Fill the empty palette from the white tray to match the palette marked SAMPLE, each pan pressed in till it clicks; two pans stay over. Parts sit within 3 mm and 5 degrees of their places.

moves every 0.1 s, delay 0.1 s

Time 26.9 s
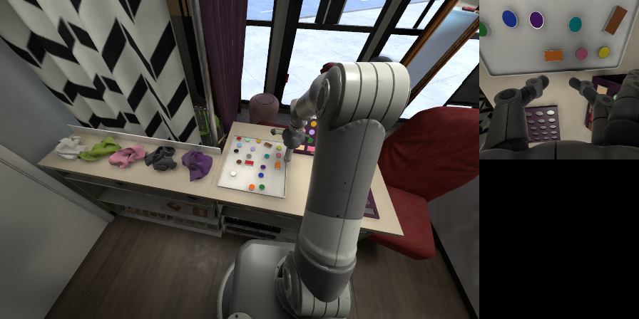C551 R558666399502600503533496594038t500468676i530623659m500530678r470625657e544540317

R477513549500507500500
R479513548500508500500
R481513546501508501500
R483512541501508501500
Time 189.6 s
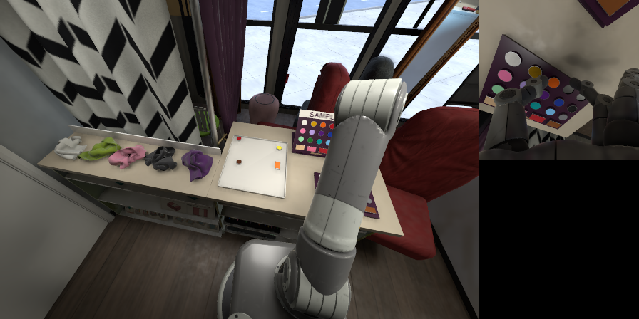C551 R627675376506600503593494535039t500467676i530619662m500530678r470623658e558548325

R448500517500505499500i500503497e465497502
R448500517500505500500i500503497e465498502
R448500518500504500500i500503497
R448501518500504500500i500504496
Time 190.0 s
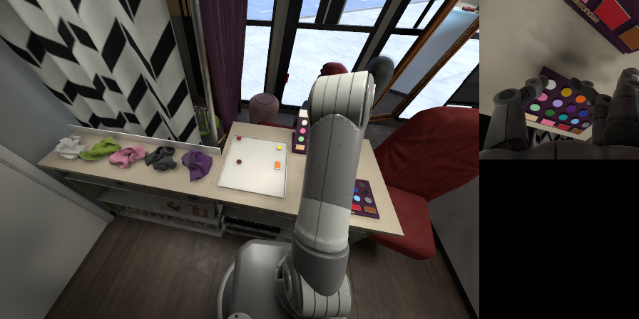C551 R606675383506600502595493529039t500467676i530617664m500530678r470623658e547546325

R448500518500504500500i500505496
R448500517500504501500i500506495
R449500517500505501500
R449500518500505500500i500505496
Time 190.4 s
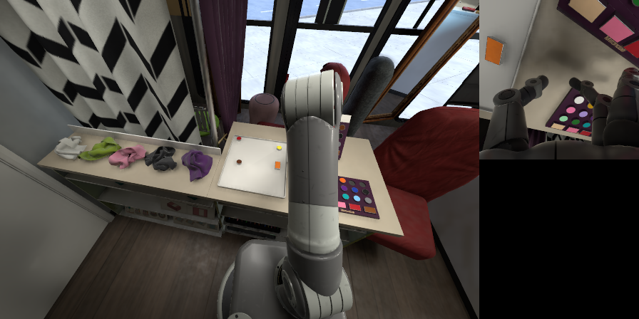C551 R583675391507600502597493523039t500467676i530618663m500530678r470623658e533547325

R448500519500504500500i500505496
R450501520500504500500i500505496
R452500524500504500500i500504496
R454500528500504500500
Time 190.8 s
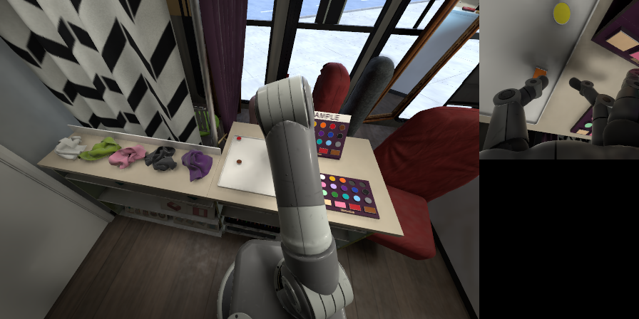C551 R561675399507600501599493515039t500467676i530622659m500530678r470623658e521549325

R456500532500504501500i500503497
R458501534500503501500i500503497
R459501535
R459500536
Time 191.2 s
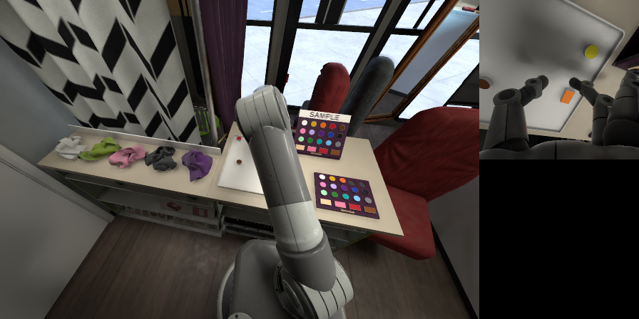C551 R538675415507600500599493509039t500467676i530621660m500530678r470623658e510561331

R459500536
R460500536i500503497
R459500536
R462501535
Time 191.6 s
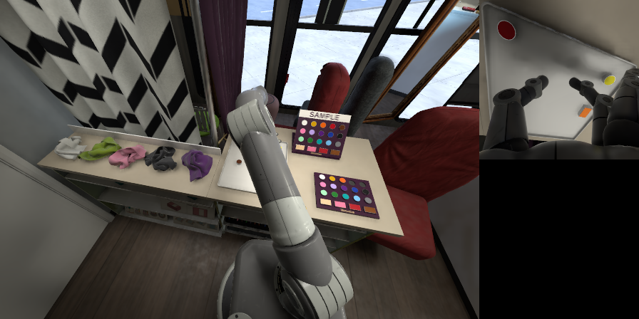C551 R522675429507600500599493509039t500467676i530620661m500530678r470623658e507571337

R467501531i500503497
R473501525
R480502519i500503497
R487504513i500503497
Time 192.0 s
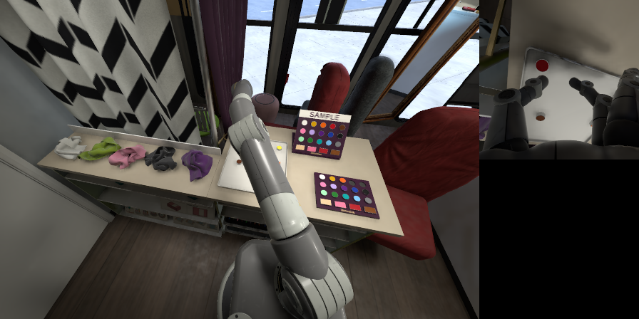C551 R507675442508600500599493509039t500467676i530618663m500530678r470623658e508588345

R494505507i500503497
R498504502
R499502500i500505496
R500501500i500506495
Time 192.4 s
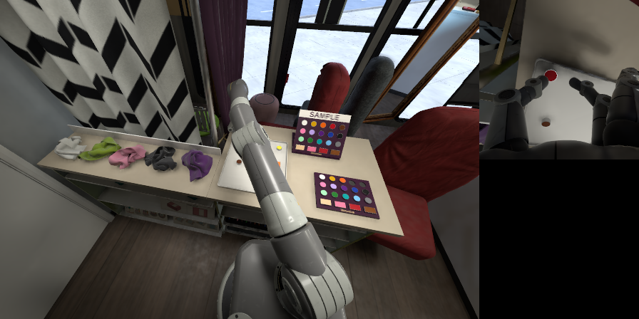C551 R503677445507600500599493509039t500467676i530615665m500530678r470623658e510595348

hold
Ri500505496
Ri500505496
Ri500505496
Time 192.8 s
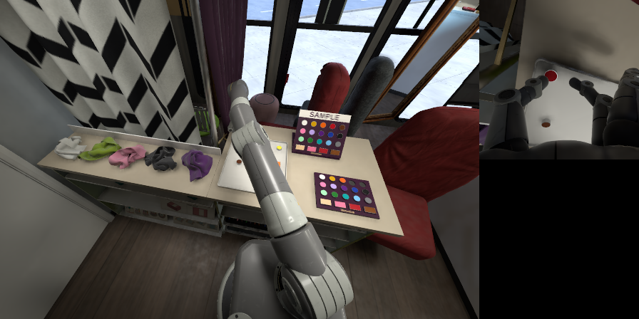C551 R503677445507600501599493509039t500467676i530620661m500530678r470623658e509595348

R500503500i500503497
R500508499
R500510498
R500507498
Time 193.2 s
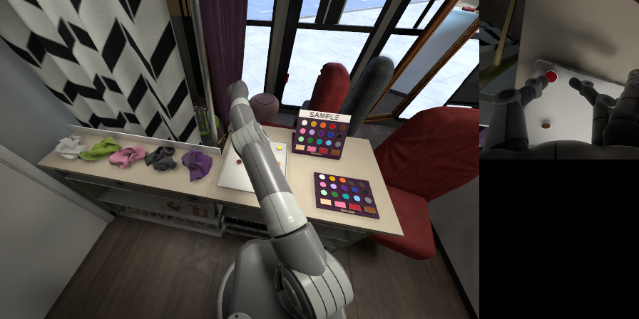C551 R503680445507600501599493509039t500467676i530624658m500530678r470623658e509596348

R502503500
R506501501
R510501501
R512500501
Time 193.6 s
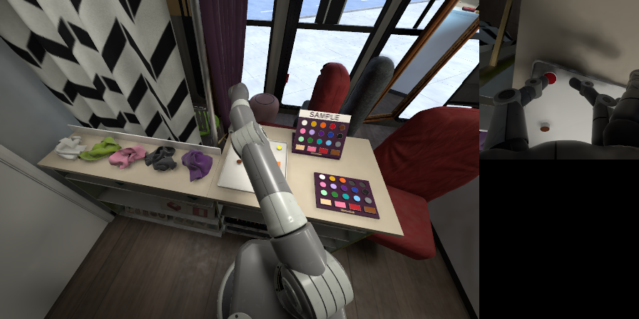C551 R505681445507600501599493510039t500467676i530624657m500530678r470623658e510595348

R509498500500501501500t500501500
R502494500500501504500
R494493500500500504500
R486496500
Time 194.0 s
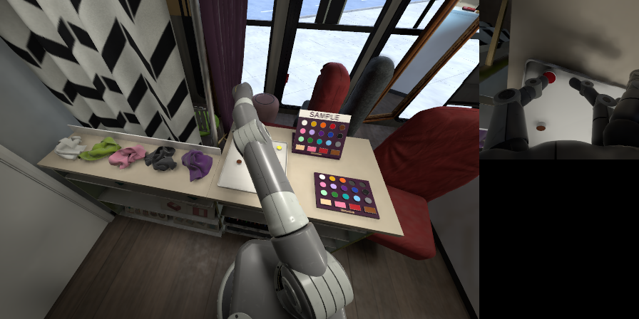C551 R507679445503600501600497509039t500467676i530624657m500530678r470623658e511593348

R484499499499500501500
R491502499
hold
hold
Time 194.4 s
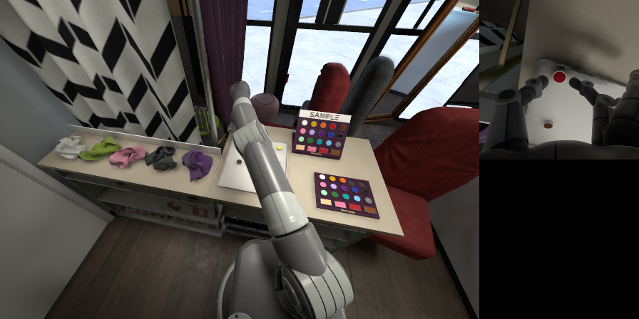C551 R502679445502600500600498509039t500468676i530624657m500530678r470623658e511595348

R500500500
hold
hold
R501506499
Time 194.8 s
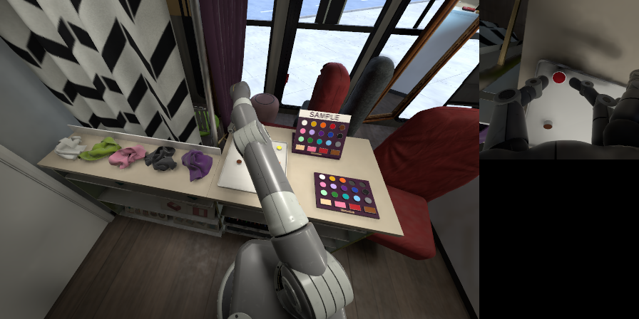C551 R502680445502600500600498509039t500468676i530624657m500530678r470623658e511595348

R500511499
R500511499
R500507500
R500503500
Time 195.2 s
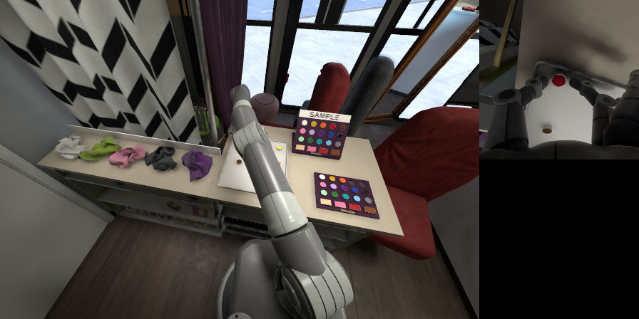C551 R502684445502600500600498509039t500468676i530624657m500530678r470623658e510596348

hold
R500500500
hold
Rt500504500m500496500
Rt500511500m500489500
Rt500502499i500498502m500496499r500500499
